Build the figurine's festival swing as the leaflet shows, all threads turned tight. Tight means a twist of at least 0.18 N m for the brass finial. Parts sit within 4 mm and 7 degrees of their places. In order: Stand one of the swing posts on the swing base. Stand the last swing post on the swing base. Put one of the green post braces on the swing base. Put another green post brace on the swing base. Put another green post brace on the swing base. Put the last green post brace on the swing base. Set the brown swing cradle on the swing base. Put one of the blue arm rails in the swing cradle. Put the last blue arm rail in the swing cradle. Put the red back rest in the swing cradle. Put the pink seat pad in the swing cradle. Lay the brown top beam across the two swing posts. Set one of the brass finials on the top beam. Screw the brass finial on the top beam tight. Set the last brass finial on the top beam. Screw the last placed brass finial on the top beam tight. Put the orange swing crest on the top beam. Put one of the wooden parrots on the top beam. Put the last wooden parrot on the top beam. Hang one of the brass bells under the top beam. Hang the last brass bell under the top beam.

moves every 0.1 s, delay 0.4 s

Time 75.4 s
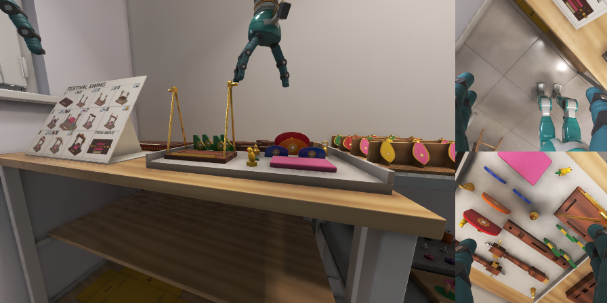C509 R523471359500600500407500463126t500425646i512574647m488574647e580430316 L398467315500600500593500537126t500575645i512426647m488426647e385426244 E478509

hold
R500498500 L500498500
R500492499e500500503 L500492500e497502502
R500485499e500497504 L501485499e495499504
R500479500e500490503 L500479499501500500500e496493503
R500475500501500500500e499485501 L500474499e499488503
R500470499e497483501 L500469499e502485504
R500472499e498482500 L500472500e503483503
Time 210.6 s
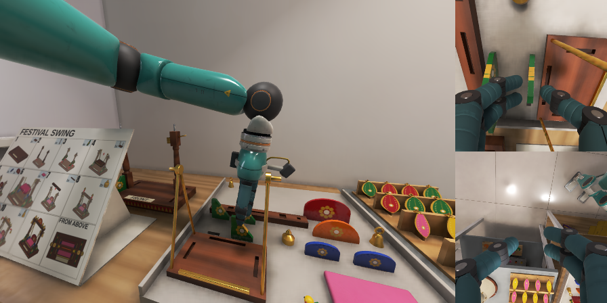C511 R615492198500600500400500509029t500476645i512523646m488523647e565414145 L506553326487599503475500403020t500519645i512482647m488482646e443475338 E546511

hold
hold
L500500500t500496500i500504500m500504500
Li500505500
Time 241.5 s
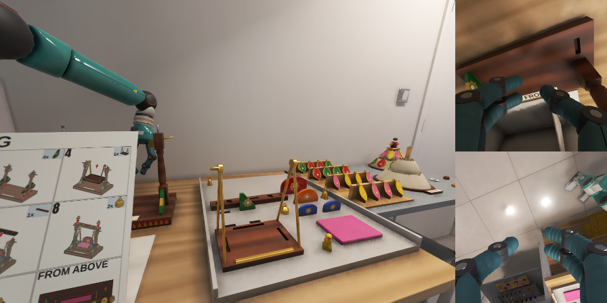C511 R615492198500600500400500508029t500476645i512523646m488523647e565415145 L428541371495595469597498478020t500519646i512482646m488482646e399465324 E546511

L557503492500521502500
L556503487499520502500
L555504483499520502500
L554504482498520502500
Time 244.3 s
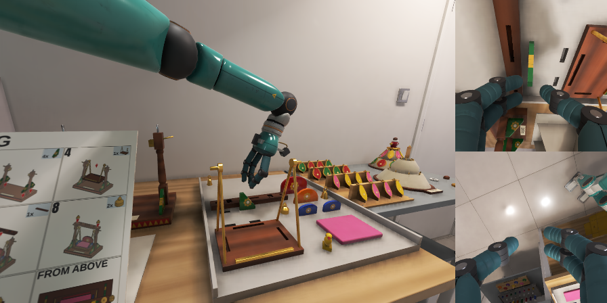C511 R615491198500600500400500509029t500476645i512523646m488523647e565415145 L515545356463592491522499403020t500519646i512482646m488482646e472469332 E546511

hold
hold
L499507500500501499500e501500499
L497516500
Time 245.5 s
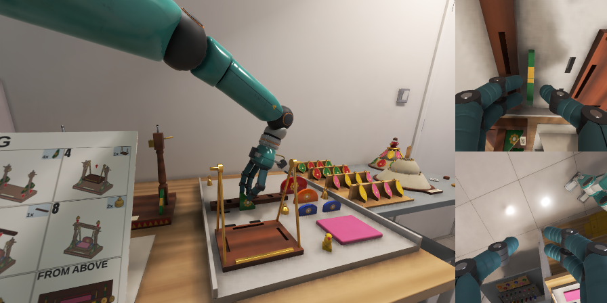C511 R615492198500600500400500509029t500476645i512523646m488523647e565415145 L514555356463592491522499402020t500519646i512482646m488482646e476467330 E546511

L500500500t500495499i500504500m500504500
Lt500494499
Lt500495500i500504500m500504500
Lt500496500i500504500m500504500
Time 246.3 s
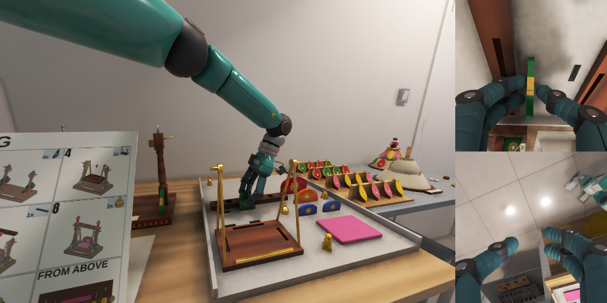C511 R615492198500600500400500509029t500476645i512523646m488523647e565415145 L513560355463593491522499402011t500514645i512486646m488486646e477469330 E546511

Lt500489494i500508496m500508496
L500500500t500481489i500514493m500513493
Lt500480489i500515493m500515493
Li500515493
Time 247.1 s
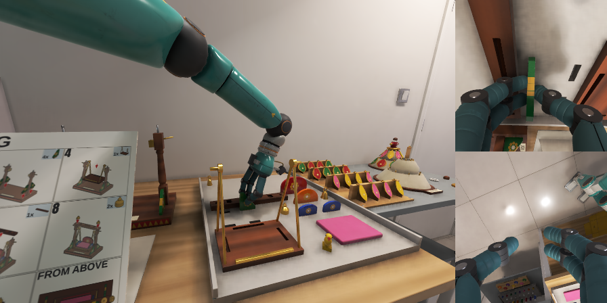C511 R615492198500600500400500509029t500476645i512523646m488523647e565415145 L513560355463593491522499402002t500509644i512490646m488490646e477469330 E546511

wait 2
L500492500
L500484500500499500500
L500476500501495499500
L498473500501488498500
L492467504500476497500
L482467509499465497500
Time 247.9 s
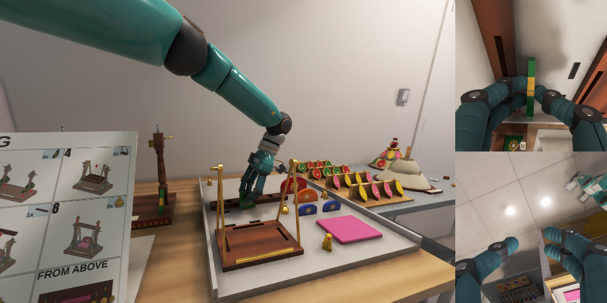C511 R615492198500600500400500509029t500476645i512523646m488523647e565415145 L513557356463593491522499402002t500509644i512490646m488490646e476469330 E546511

L465480515498461499500e464489509
L451497520496462501500e462499509
L445507522495463502500
L445508523494463502500
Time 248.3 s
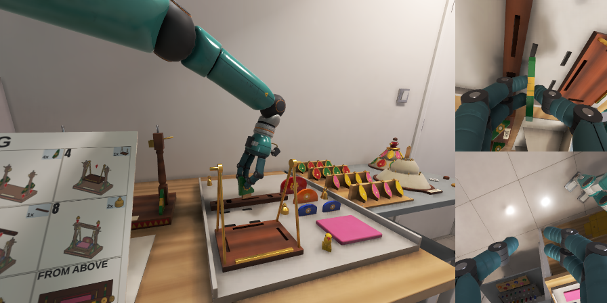C511 R615492198500600500400500509029t500476645i512523646m488523647e565415145 L511545356470594483546499411002t500509644i512490646m488490646e471462331 E546511

L445508522494463502500
L445507522495463502500
L447507520496465502500
L451507519496468502500
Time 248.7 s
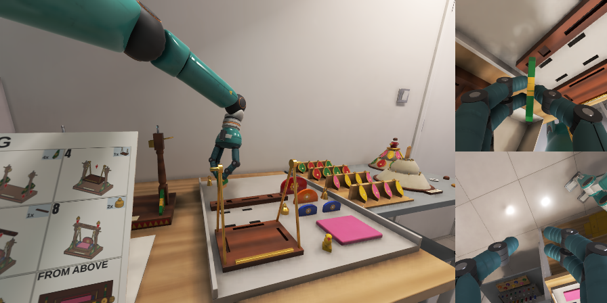C511 R615492198500600500400500508029t500476645i512523646m488523647e565415145 L491544364484592464586496450002t500509644i512490646m488490646e455460335 E546511

L463505514496476502500
L476504509498484501500
L489502505499492501500
hold
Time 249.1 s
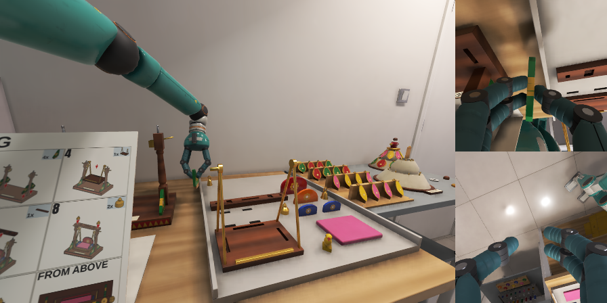C511 R615492198500600500400500509029t500476645i512523646m488523647e565415145 L469547373504589454600496502002t500509644i512490646m488490646e439466337 E546511

L501500500500500500500
L500500500
hold
L499500499
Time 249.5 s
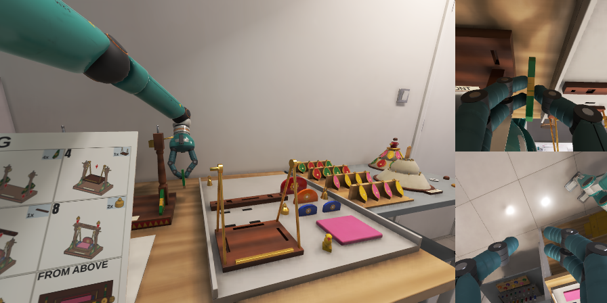C511 R615492198500600500400500509029t500476645i512523646m488523647e565415145 L460548377513587453597498523002t500509644i512490646m488490646e433471337 E546511

L493501498500501501500
L486502498499502503500
L477502496499502503500e493495499
L472502494499501503500e485494497
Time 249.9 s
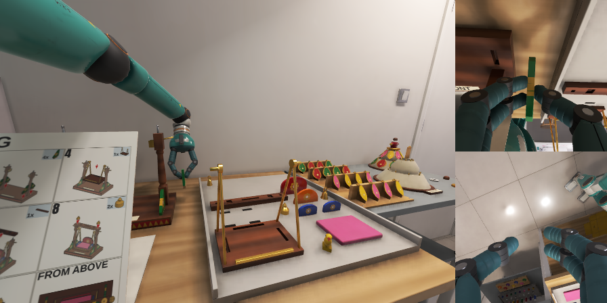C511 R615492198500600500400500509029t500476645i512523646m488523647e565415145 L460548377513587453597498523002t500509644i512490646m488490646e433471337 E546511

L474502493e481496497
L481504493e483498496
L490507494
L498508494
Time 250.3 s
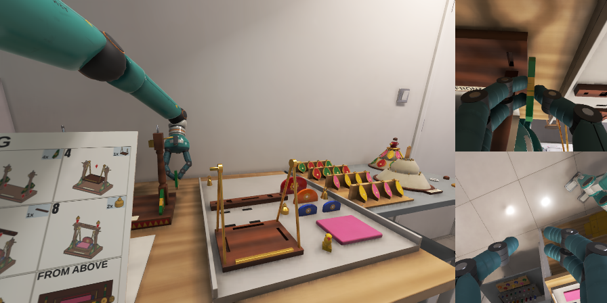C511 R615492198500600500400500509029t500476645i512523646m488523647e565415145 L452549375509587452598501520002t500509644i512490646m488490646e431470336 E546511

L501506496
hold
hold
hold
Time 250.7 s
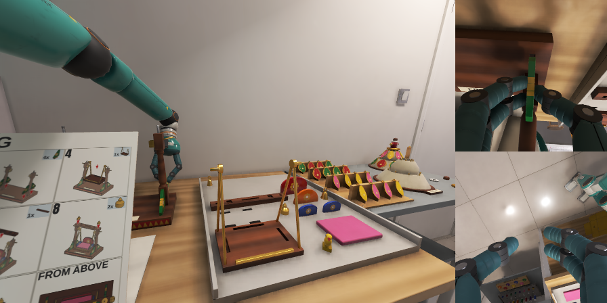C511 R615492198500600500400500509029t500476645i512523646m488523647e565415145 L446551372508587451598502520002t500509644i512490646m488490646e425469335 E546511

L500503498500500499500
L500507496
L500507496499500499500
L500505498
L500504500
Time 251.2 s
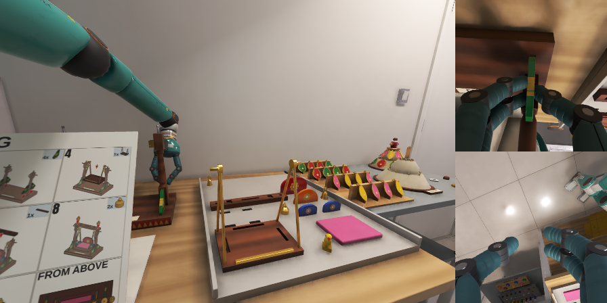C511 R615492198500600500400500509029t500476645i512523646m488523647e565415145 L446552372508587451598503520002t500509644i512490646m488490646e424469335 E546511

L501503501
hold
L500501500
hold
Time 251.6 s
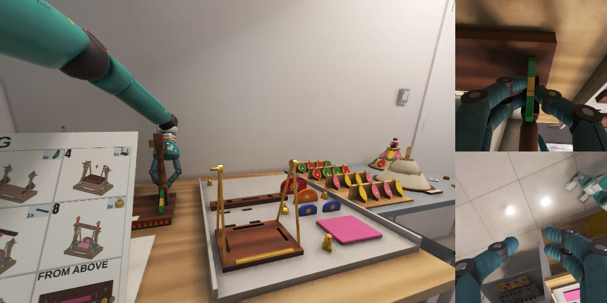C511 R615492198500600500400500509029t500476645i512523646m488523647e565415145 L446554370509586451598501520002t500509644i512490646m488490646e424470335 E546511

hold
hold
L500500501
L499501503
L499501502502500500500
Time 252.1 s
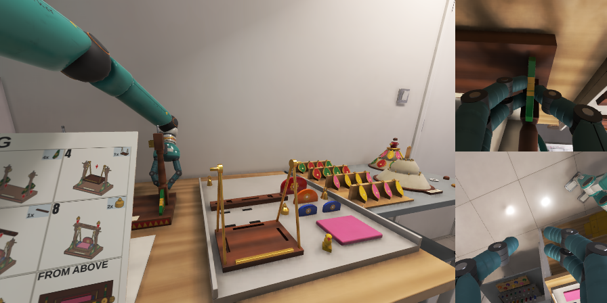C511 R615492198500600500400500509029t500476645i512523646m488523647e565415145 L446555371509586451598501520002t500509644i512490646m488490646e424471335 E546511

L500502499505500501500
L500502498507500502500
L501502497508500502500
L501502497507500501500
L500503497504500501500
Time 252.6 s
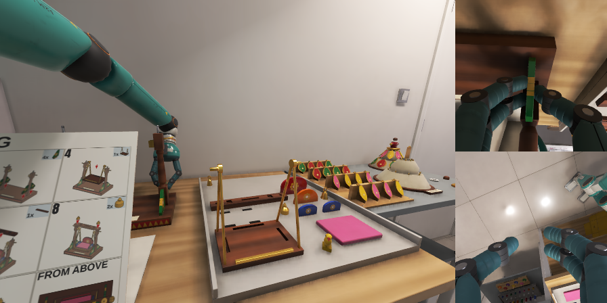C511 R615492198500600500400500509029t500476645i512523646m488523647e565415145 L446556371509587452598501520002t500509644i512490646m488490646e424471335 E546511

L500504498502500501500
L500505499
hold
L500502500
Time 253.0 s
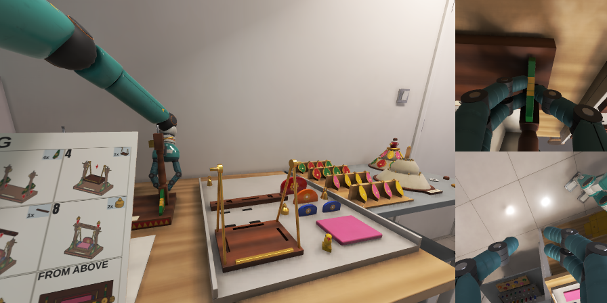C511 R615492198500600500400500509029t500476645i512523646m488523647e565415145 L446557370507592461598501520002t500509644i512490646m488490646e419465333 E546511

hold
Lt500482491i500516493m500515493
hold
L500500500
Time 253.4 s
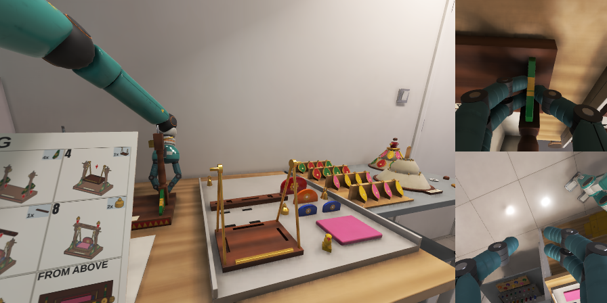C511 R615492198500600500400500509029t500476645i512523646m488523647e565415145 L446558370506592462598502521002t500509644i512490646m488490646e418465333 E546511

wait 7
Lt500487494i500511495m500511495
L500501500t500496499i500503499m500503499
Lt500501500i500499500m500499500
Lt500502500i500498500m500498500
Lt500503500i500497500m500497500
Lt500505500i500496500m500496500
L500501500t500506500i500495500m500495500
Lt500505500
L500500500
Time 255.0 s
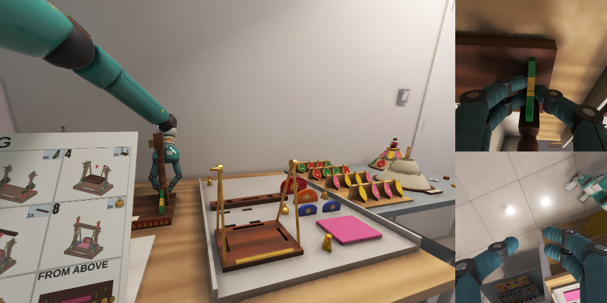C511 R615492198500600500400500509029t500476645i512523646m488523647e565415145 L446558370506592462598502521006t500511645i512488646m488488646e418465333 E546511

hold
Lt500501500m500499500
hold
L500499500
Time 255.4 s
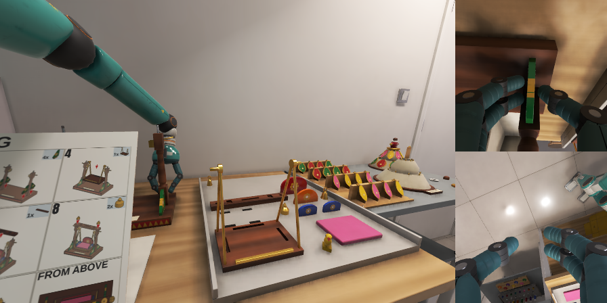C511 R615492198500600500400500509029t500476645i512523646m488523647e565415145 L446558370506592462598502520017t500517645i512484646m488484646e418465333 E546511

L500494501
L499487503
L499481504
L499477505
L499475505
L501476506t500506500i500494500m500494500
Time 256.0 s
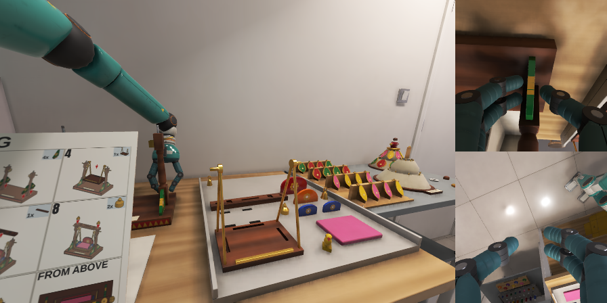C511 R615492198500600500400500509029t500476645i512523646m488523647e565415145 L446557370506592462598502520019t500519645i512483646m488482646e418464332 E546511

L507481508500502499500t500514500i500485500m500486500
L517486509501504498500t500521500i500478500m500478500
L529493505503510497500t500525500i500474500m500474500
L538497501504515497500t500527500i500473500m500472500
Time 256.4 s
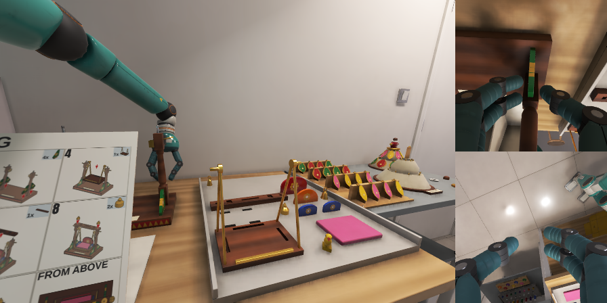C511 R615492198500600500400500509029t500476645i512523646m488523647e565415145 L446547372506592462598502521020t500519645i512482646m488482646e416461331 E546511

L542500499505517496500t500523500i500477500m500477500
L542500498505517496500e521496504
L542500498505517495500
L543500498505517495500
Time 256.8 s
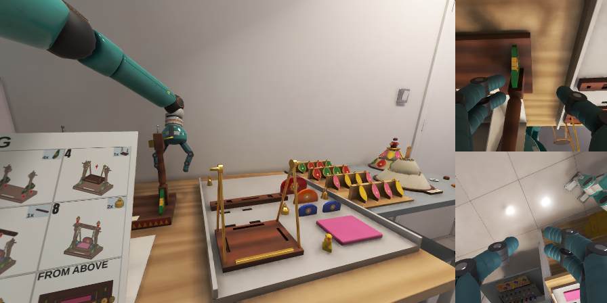C511 R615492198500600500400500509029t500476645i512523646m488523647e565415145 L455542375506593465599498510068t500543646i512458647m488458647e420460332 E546511

L542500498505517495500
L542500498506518495500
L541501494506518496500
L540501489505519496500
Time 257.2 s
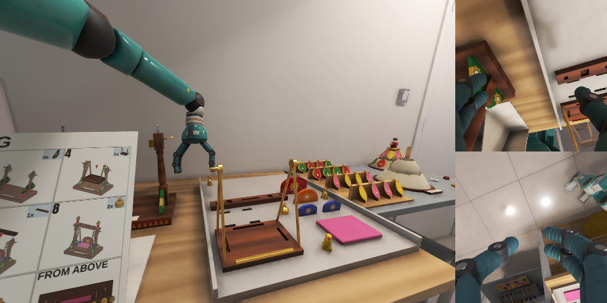C511 R615492198500600500400500509029t500476645i512523646m488523647e565415145 L473542374503595470598492485104t500561646i512440647m488440647e429459334 E546511

L535502480505521496500
L530502473506521496500e507490498
L522502466505520497500
L515503462505519498500
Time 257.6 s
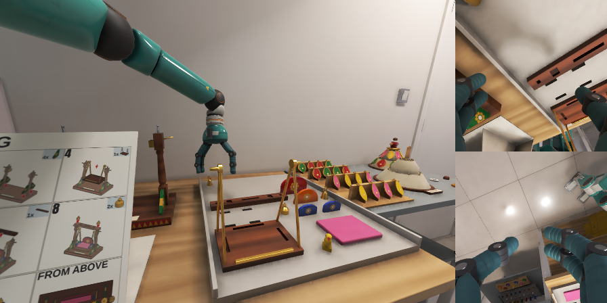C511 R615492198500600500400500509029t500476645i512523646m488523647e565415145 L491542372502597477590488458105t500562646i512440647m488440647e438460336 E546511

L510505459504519499500
L508504459504518499500
L508504459504518499500
L508504459504518498500
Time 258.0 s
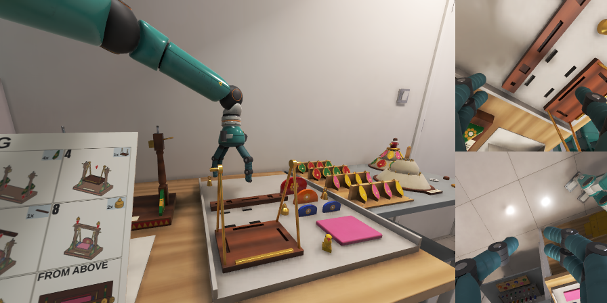C511 R615492198500600500400500508029t500476645i512523646m488523647e565415145 L502543360501599485572489432105t500562646i512440647m488440647e442457335 E546511

L508504459504517498500e507492498
L508503460504516499500
L507503464503515499500
L506502471502513499500
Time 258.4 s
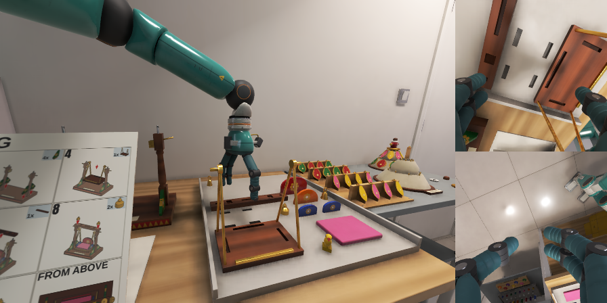C511 R615492198500600500400500509029t500476645i512523646m488523647e565415145 L506545342499600492551493414105t500562646i512440647m488440647e441453334 E546511

L504502480502509500500
L503502487501506500500
L501501494
L500500498500501500500
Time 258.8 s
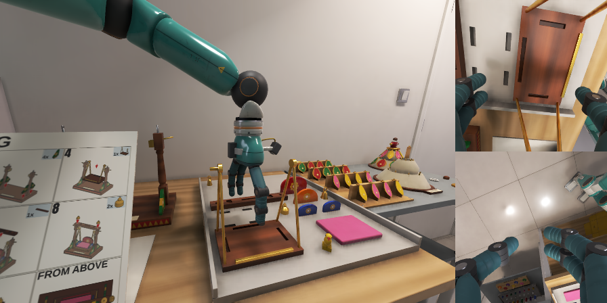C511 R615492198500600500400500509029t500476645i512523646m488523647e565415145 L509546327500600497529498404105t500562646i512440647m488440647e444450333 E546511

L500500500
hold
L500503500
L500512500
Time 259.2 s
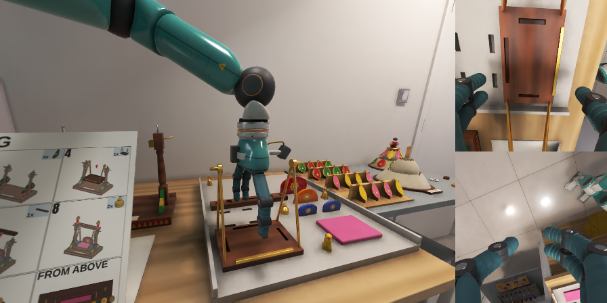C511 R615492198500600500400500509029t500476645i512523646m488523647e565415145 L510546322500600499522499402105t500562646i512440647m488440647e446450333 E546511

L501521501
L501527501501500499500e511511502
L500529500
L500525500
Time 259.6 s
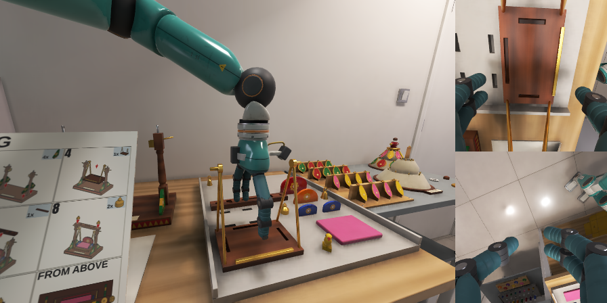C511 R615492198500600500400500509029t500476645i512523646m488523647e565415145 L510547322500600499522499402105t500562646i512440647m488440647e447450333 E546511

L500521500
L500515500
L500511500
L500506500
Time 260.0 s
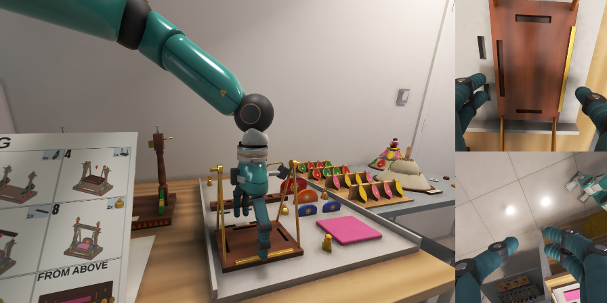C511 R615492198500600500400500508029t500476645i512523646m488523647e565415145 L510559322500600500522500402105t500562646i512440647m488440647e451455334 E546511

hold
hold
Lt500493500i500505500m500505500
Li500511500m500511500
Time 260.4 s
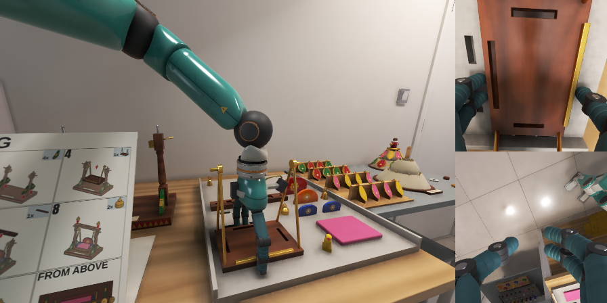C511 R615492198500600500400500509029t500476645i512523646m488523647e565415145 L510565322501600500522500402105t500562646i512440647m488439647e453459335 E546511

Lt500495500
Lt500503500i500501500m500501500
Lt500491501i500507501m500507501
Lt500478501i500515501m500515501
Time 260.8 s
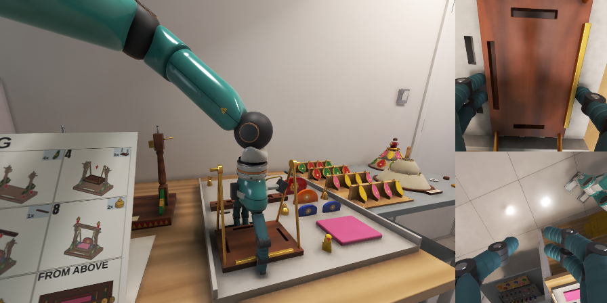C511 R615492198500600500400500508029t500476645i512523646m488523647e565415145 L510565322501600500522500402101t500559646i512441647m488441646e453459335 E546511

Lt500470499i500522501m500522501
hold
Lt500471498i500525500m500525500
hold
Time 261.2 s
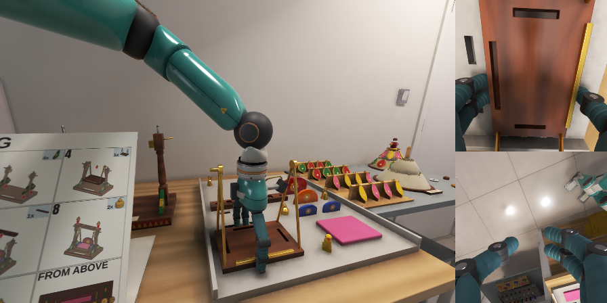C511 R615492198500600500400500509029t500476645i512523646m488523647e565415145 L510565322501600500522500402096t500557646i512444646m488444646e453459335 E546511

hold
L500500500
L500494500
L500486500
L500479500
L499477500
L495474502
L491469506e481482496
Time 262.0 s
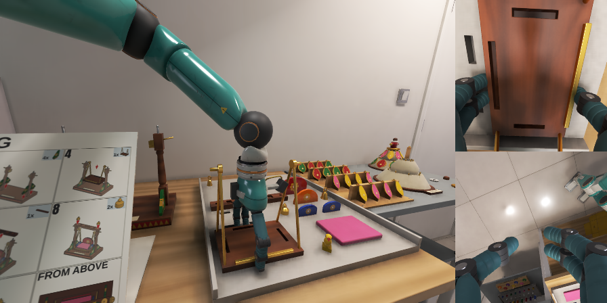C511 R615492198500600500400500509029t500476645i512523646m488523647e565415145 L510565322500600500522500402094t500556646i512445647m488445646e453459335 E546511

L485461509e472479494
L481454510e465480492
L480449511e462481490
L479448511
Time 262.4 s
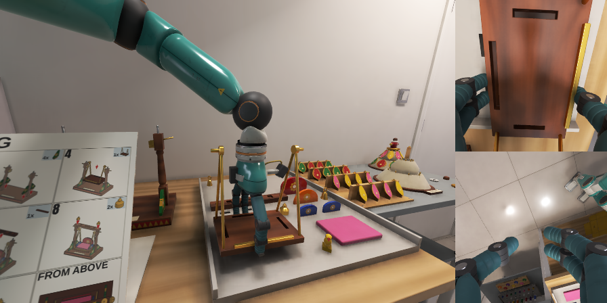C511 R615492198500600500400500509029t500476645i512523646m488523647e565415145 L509555322501600500522500402094t500556646i512445647m488445646e448454334 E546511

L479449512
L480448512
L479449512
L477450513
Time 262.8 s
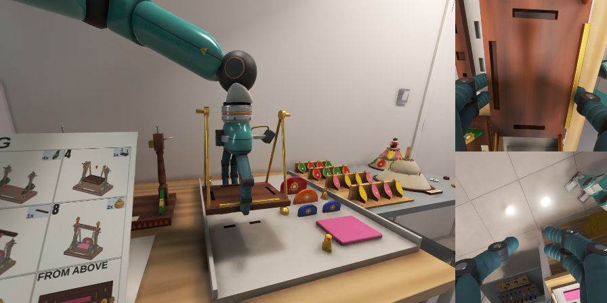C511 R615492198500600500400500508029t500476645i512523646m488523647e565415145 L502536327501600500522500402094t500556646i512445647m488445646e434445331 E546511

L472455516
L466462520
L459474524
L455485526
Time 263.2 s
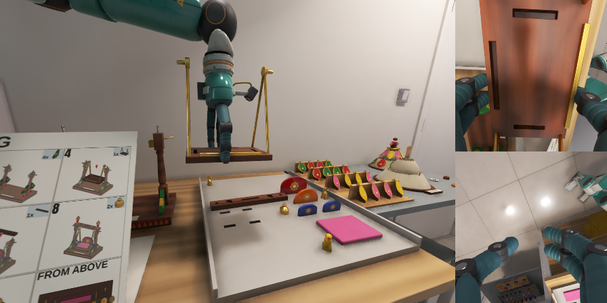C511 R615492198500600500400500509029t500476645i512523646m488523647e565415145 L493514331501600500522500402094t500556646i512445647m488445646e419442326 E546511

L452494527
L451499528
L451500528
L451500528
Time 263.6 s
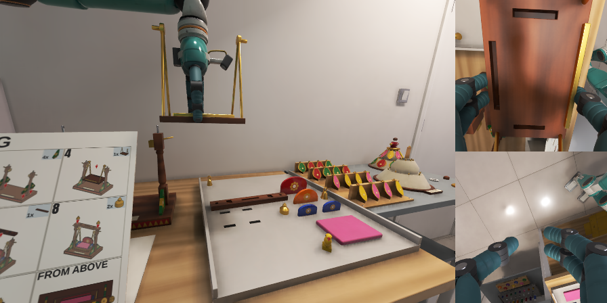C511 R615492198500600500400500509029t500476645i512523646m488523647e565415145 L478498340501600500522500402094t500556646i512445647m488445646e405444321 E546511

L451500527
L451500527e485513490
L451499528e488512492
L451499528e492508494
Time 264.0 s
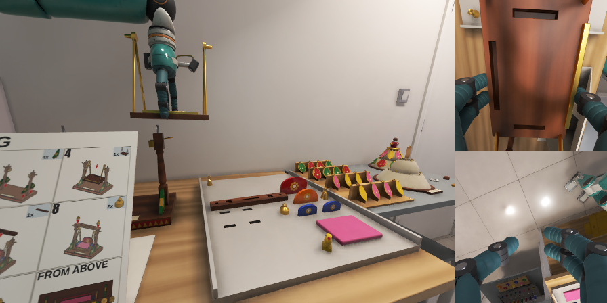C511 R615492198500600500400500509029t500476645i512523646m488523647e565415145 L457497352501600500522500402094t500556646i512445647m488445646e393451315 E546511

L451502527e494505495
L453508526
L461521522
L470536517
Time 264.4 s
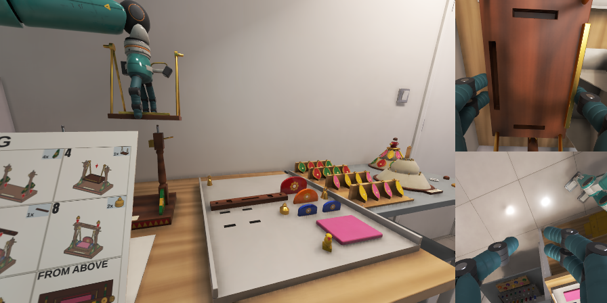C511 R615492198500600500400500509029t500476645i512523646m488523647e565415145 L436497363501600500522500402094t500556646i512445647m488445646e386456310 E546511

L483548510
L494553504e496507497
L500555500e499503500
L501554499e504494503
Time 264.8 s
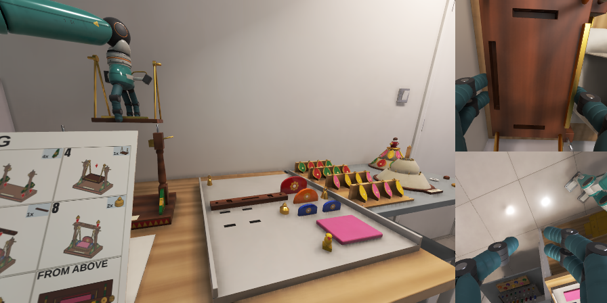C511 R615491198500600500400500509029t500476645i512523646m488523647e565415145 L417501374501600500522499402094t500556646i512445647m488445646e384458308 E546511

L500552499e509490507
L500547500e512492510
L500535500e510495509
L500524500
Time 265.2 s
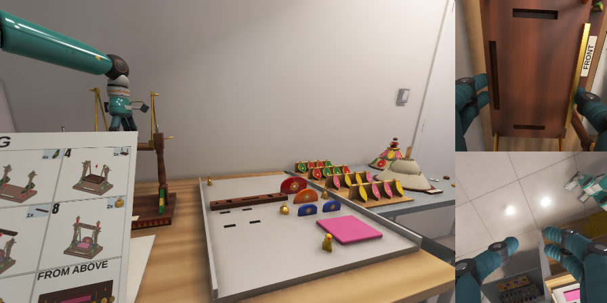C511 R615492198500600500400500509029t500476645i512523646m488523647e565415145 L412524377500600500522500402094t500556646i512445647m488445646e384459308 E546511

L501511500
hold
hold
hold
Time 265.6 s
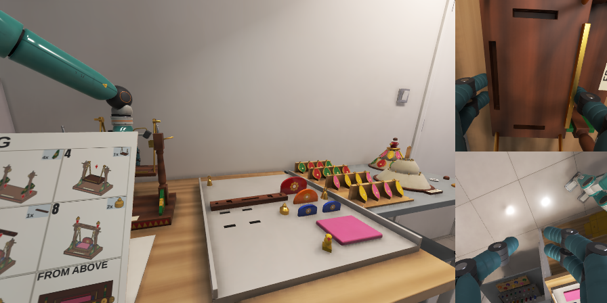C511 R615492198500600500400500509029t500476645i512523646m488523647e565415145 L412544377500600500522500402094t500556646i512445647m488445646e388456312 E546511

hold
L502498490501501499500
L504497479502501498500
L506497467
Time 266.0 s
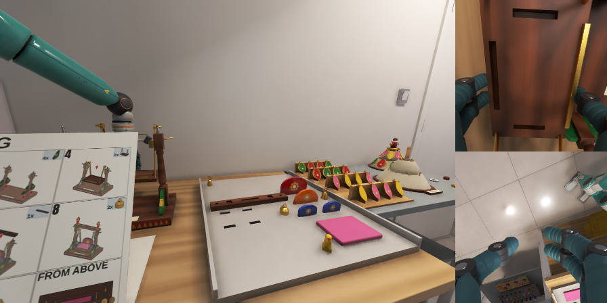C511 R615492198500600500400500509029t500476645i512523646m488523647e565415145 L412547377500600500522500402094t500556646i512445647m488445646e389456313 E546511

L508498460501500498500e478499473
L509499459e481498474
L508500464e486499478
L506505477e493501489
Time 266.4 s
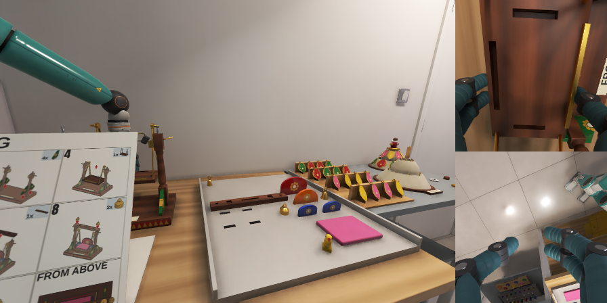C511 R615492198500600500400500509029t500476645i512523646m488523647e565415145 L413547371502600502521501402094t500556646i512445647m488445646e385457309 E546511

L502509488
L501506496
hold
hold
